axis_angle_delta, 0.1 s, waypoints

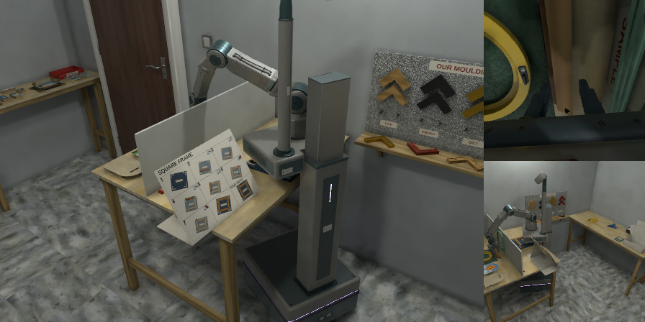R 470 301 42, -21 5 -98, -87 -45 17, 42. Base. Camera -1290 915 972, 79 -37 -50, -45 -89 -4

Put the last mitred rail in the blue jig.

position: 0.0 -0.1 -1.5; rotation: 0.01 -0.04 -1.00 0.9
base: 0.1 0.0 0.0
